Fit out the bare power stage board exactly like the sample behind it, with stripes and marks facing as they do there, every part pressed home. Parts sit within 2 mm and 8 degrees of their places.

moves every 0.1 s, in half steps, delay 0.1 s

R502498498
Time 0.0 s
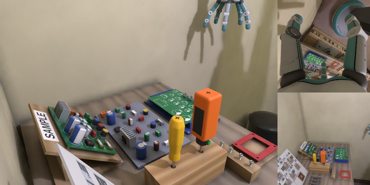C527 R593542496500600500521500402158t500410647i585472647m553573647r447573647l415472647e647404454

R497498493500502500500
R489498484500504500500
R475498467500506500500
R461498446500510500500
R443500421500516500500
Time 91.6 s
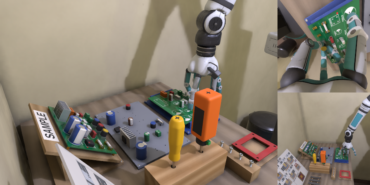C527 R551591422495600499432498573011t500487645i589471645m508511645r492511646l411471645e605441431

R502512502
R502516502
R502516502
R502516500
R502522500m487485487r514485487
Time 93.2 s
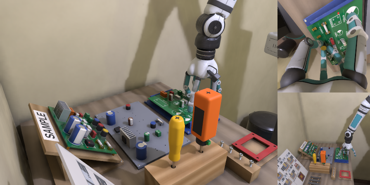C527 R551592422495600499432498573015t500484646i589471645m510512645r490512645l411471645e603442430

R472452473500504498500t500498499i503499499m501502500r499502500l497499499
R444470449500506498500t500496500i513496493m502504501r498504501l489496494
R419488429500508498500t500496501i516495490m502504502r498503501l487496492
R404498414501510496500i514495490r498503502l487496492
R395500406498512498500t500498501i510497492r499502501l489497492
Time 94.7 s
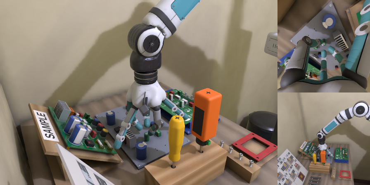C527 R503593379500600500446500584025t500479646i612464629m512517647r488517646l387463629e580470409

hold
R502506502
R502516502
R502520502
R500518502t500501500m499498500r501499500
R500512502t500504500m497496500r503496500
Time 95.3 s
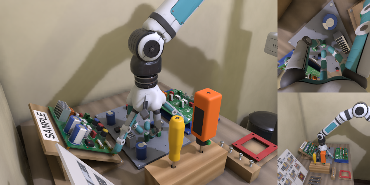C527 R504596379500600500446500584025t500479646i613464629m512517647r488517646l387463629e579471409

R502508502m497496500
Rt500504500m497495500r503496500
Rt500504501m497495500r503496500
Rt500504501m497495500r503496500
Rt500501500r503495500
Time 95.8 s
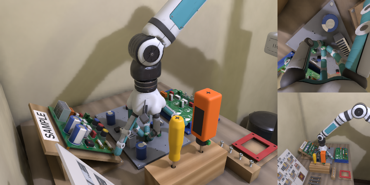C527 R503599379500600500446500584014t500484647i613464629m509512647r491512647l387463629e578473409

Rt500508495i499500502m495493495r504493496l501500501
Rt500517489i497501503m490487490r509488490l504501504
R502498502t500524483i494502505m487483485r512484485l507502506
R502492502t500523484i494502505l507502506
R502488502t500522485i494502505m488484487r511484487l506502505
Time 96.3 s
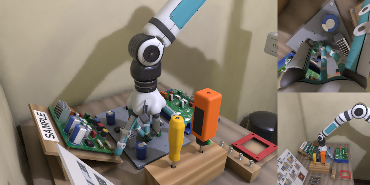C527 R503599379500600500446500584009t500486646i610464632m507509647r493510646l390464632e578473409

R502482502i494502505l506502505
R502472502500502500500i494502504l506502505
R505464507500506500500i494502504
R517460528500524500500i494502504
R533462553500550500500i493502504
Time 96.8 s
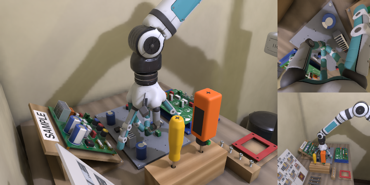C527 R504593379500600500448500585009t500487646i601467639m507510646r492510646l399467639e580469409

R550474582500578500500i493502504
R564490605500600500500i493502504
R571498616500612500500
R571498616500614500500
R568498610500608500500i498501501
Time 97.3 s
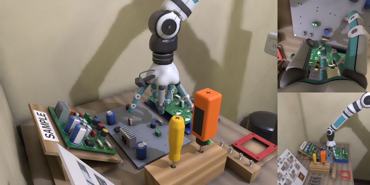C527 R518588402500600500522500597009t500487646i591470644m507510646r492510646l400467640e589454421

R562500598500596498500
R544502571500568498500
R524506539502538498500
R511512516502516498500
R503518505
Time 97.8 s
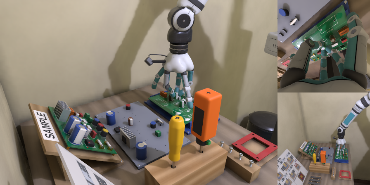C527 R531589424500600499583500556009t500487646i590471645m507510646r493510646l400467640e595447431

R502514502
R500508500
R502502500
hold
hold
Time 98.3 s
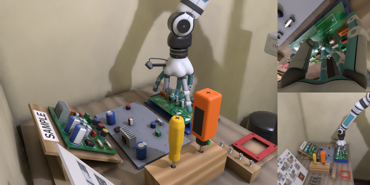C527 R531592425500600500584500554009t500487646i590471645m507510646r493510646l400467640e593449431

R502500502500504502500
R501502504500506502500
R501502504500504500500
hold
R502502500
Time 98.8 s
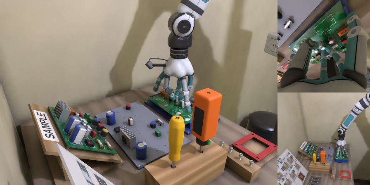C527 R531592425500600500586500552009t500487646i590471645m507510646r492510646l400467640e593449431

R502504500
R502510502
R502514502
R502516500
R502518500
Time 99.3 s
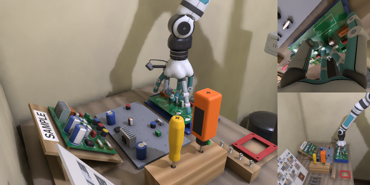C527 R531594425500600500586500552009t500487646i590471645m507509646r493510646l400467640e592450431

hold
hold
R502506502t500516490m491487491r509488491
R502500502t500506497m497495497r503496497
R502500502t500499500m500501500r500500499
R502498502r500501500
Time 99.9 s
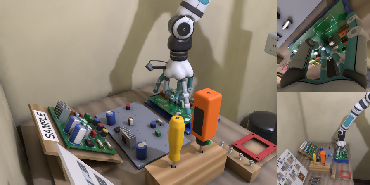C527 R531594425500600500586500552010t500486646i590471645m507510646r492511646l400467640e592450431

R502484500m500500499
R500468500r501499500
R491460494t500499499m501500499r499500499
R475464483500498500500t500496500i504499498m503504500r497503500l498499498
R440478463500492500500i513496492m504505501l493498495
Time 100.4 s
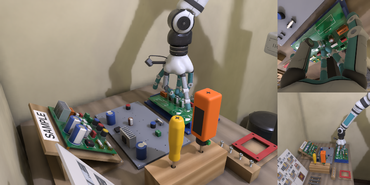C527 R530589424500600500586500552012t500485646i590471645m508511646r492512646l400467640e595447431

R407494443500486500500t500496501i516495490r497504501l490497492
R387500429500484500500m502503501l491497493
R383500426500484500500i510496492l493498494
R390506432498486500500i508497493
R407516441498488502500
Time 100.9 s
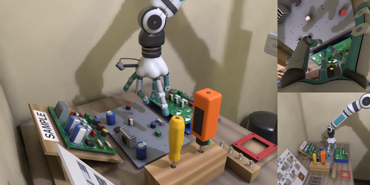C527 R505586408500600501579499561024t500480646i606466635m512516647r488516646l390464632e583460424

R440524461500492502500i504499497l499499498
R472528485500496502500
R492520497l499499498
R500510502l498500498
Rl498500498
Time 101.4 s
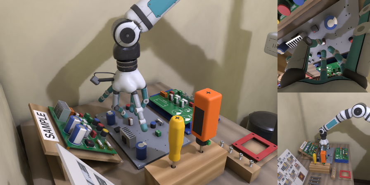C527 R490593399501600500575499567024t500480646i613463629m512516647r488516646l391464632e574474419

hold
Rl498499498
Rl498499498
R502500502
R502506502
R502514500
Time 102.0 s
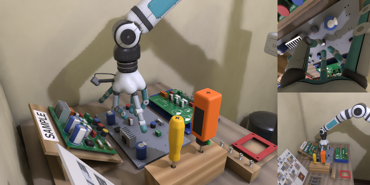C527 R490594399500600500575500566024t500480646i613464629m512516647r488516646l393465634e574475419

R502520500
R502520502t500501500m499498500r501499500l494498494
R502514502t500505500m497495500r503496500
R502506502
R502502502t500505500m496495499r503496500
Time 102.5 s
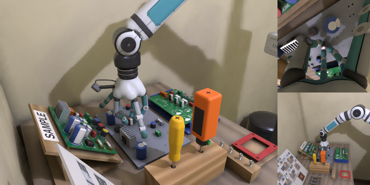C527 R490598399500600500575500566019t500483647i613464629m510514647r489514647l392465633e572477418

Rt500505500m496495499r503496500
Rt500505500m498497500r503496500
Rt500504498m498497498r502497498l496499496
Rt500512492i498501502m493490493r507491493l498500498
Rt500520485i495502505m488484487r511485487l501501501
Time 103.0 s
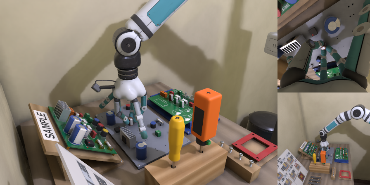C527 R490599399500600500575500566012t500486647i613464629m508511647r491512647l392465633e572478418

R502496502t500517489i494502505m490487490r509488490l504501503
R502492502t500515491i494502505m491488491r508489492l505501503
R502486500t500514491i494502505l504501503
R502482500i494502505r509489492
R504472503i494502505l499500499
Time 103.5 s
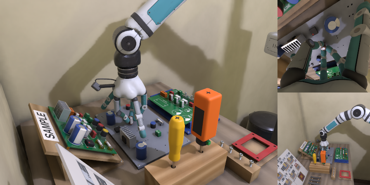C527 R490597399500600500575500566010t500487646i605466636m508510646r492511646l401468641e572477418

R509464506
R537458511
R570462519
R603474529500498500500
R625492537t500517490m490486490r510488491l496499497
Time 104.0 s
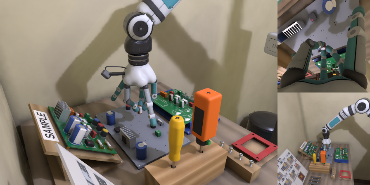C527 R501588401500600500575500567010t500487646i600468640m508510646r492511646l404469643e579466420

R635498539
R637500539500498498500t500519487m489485488r511486489
R618502533t500521486m488483487r512484488
R591504524
R552512515t500520486
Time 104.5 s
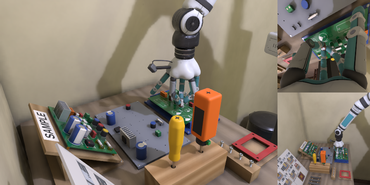C527 R535588411499600500573500568010t500487646i600468640m508510646r492511646l405469643e596447425

R519518507
R504516503
R502510502
hold
hold
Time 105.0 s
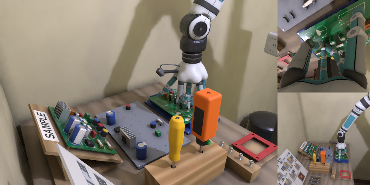C527 R539592412500600500574500568010t500488646i600468640m508510646r492511646l405469643e597446425

hold
R500500500502500500500
R500502500504500501500
R502502502504500501500
R502502502
R502504502m487483486r513485487
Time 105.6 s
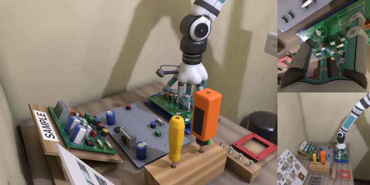C527 R539592412500600503574498568010t500488646i600468640m508510646r492511646l405469643e597447424

R502506502
R502508502
R502512502
R502516502
R502518500
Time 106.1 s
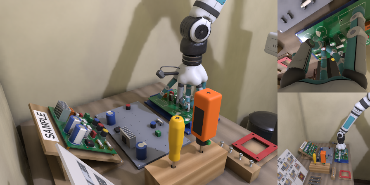C527 R539594412500600503574498568009t500488645i600468640m507510646r492511645l405469643e596447424

R502514500
Rm488484487r511484488
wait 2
R502506502t500510494m494491495r506492495l498499499
R502500502t500499500m500499500r501500500l499500500
R502500502m500501500r500501500
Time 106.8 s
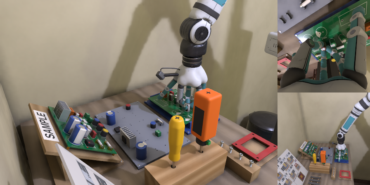C527 R539594412500600503574498568010t500488645i600468640m508510646r492511645l405469643e595448424

R502498502
R502484502t500500499m500501499r500500499
R500468500t500501500i501500499m500500499l498499499
R485460491500502500500t500497500i502499498m502503500r498502500l496498497
R467464478500504500500t500492501i507498495m505506501r496506501l493497495
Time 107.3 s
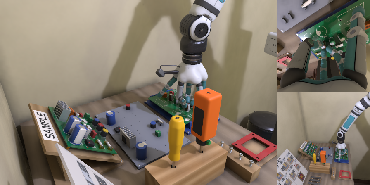C527 R539591412500600503574498568014t500486645i599468640m509512646r491513645l406470644e598446424

R435478456498506500500t500491501i509497493m505507501r495507501l492497494
R408492437498508500500i509497492l490497493
R392498424498510500500t500497500m502503500l491497493
R387500419498512502500t500498500l491497493
R388498423498512502500i502499498l493498494
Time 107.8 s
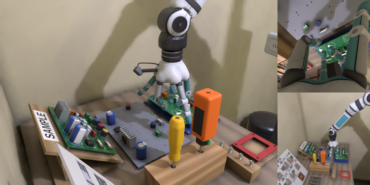C527 R519586398501600502578498563031t500477646i607466635m514519646r486519646l394466635e590454419

R393498428498510502500
R410500437498508502500
R428502448498508502500i503499497
R455506470
R482514489497502504500
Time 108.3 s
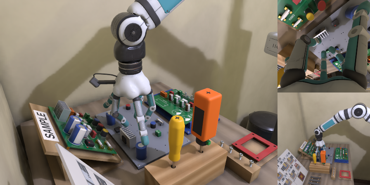C527 R492587379501600501583498555032t500475646i606466635m514519646r486519646l388464630e576475410

R496512499
R500506502i505498496
R502502502
hold
Ri504499497
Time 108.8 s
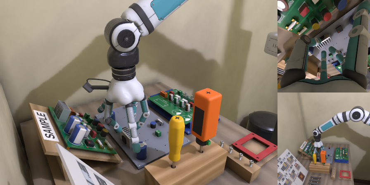C527 R490590377500600500584500554032t500475646i607465634m514520646r486519646l387464630e574479409

R502498502i504499496
hold
R502506502
R502514502
R502518502
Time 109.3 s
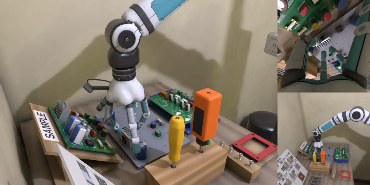C527 R490590377500600500584500554032t500475646i612464630m514520646r486519646l387464630e574479409

R502520502
R502514502t500504500m498497500r502497500
R502508502
Rt500504500m497496500r503496500
R502500502t500504500m497496500r503496500
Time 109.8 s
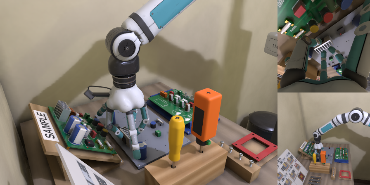C527 R490595377500600500584500554028t500478646i612464629m513518646r487518646l387464630e573482408

Rt500504500m497496500r503496500
Rt500501499m499499499r501499499
Rt500507496i497501503m496494496r504494496l502500501
Rt500514492i494502505m493490493r507490493l505501504
R502496502t500517490i494502505m492488492r508488492l506502505
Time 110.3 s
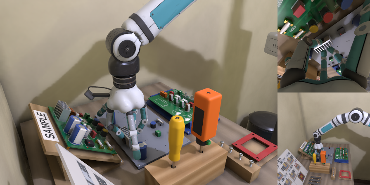C527 R490595377500600500584500554022t500480646i612464630m511515646r489515646l388464630e573482408

R502492502i494502505m494488493r505489494l506502505
R502488502i494502505m496488494r504488494l506502505
R502484502i494502504m497488494l506502505
R503476505500496500500i494502504r503488494l506502504
R505466507500492500500i494502504l506502504
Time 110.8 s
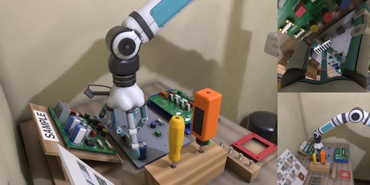C527 R490593377500600500584500554018t500482645i603467638m508514645r492514645l397466637e573481409

R508464514500478500500i493502504m497488494l506502504
R514468523500460500500i493502504m498488494l506502504
R520478534500442500500i493502504r502488494
R525490543500426500500
R528498550500416498500
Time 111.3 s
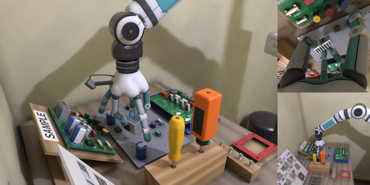C527 R492586381499600500564500577018t500482645i593470643m508514645r492514645l405469643e577473411

R529498552500408498500i498501501m499487494r502487494
R529496554500406500500
R531496554500406500500
R531498554500404500500t500516491i499500500r500487494
R529498554500404500500
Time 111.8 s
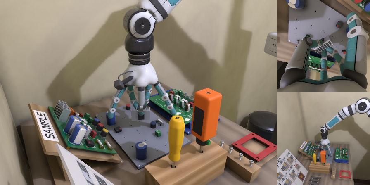C527 R500586395500600500484500599017t500482646i590471645m509513645r492514645l407470644e581464418

R529498552500404500500
R529498552500404500500m500487494
R531498552500406498500
R529498552500408498500
R529498552500408500500
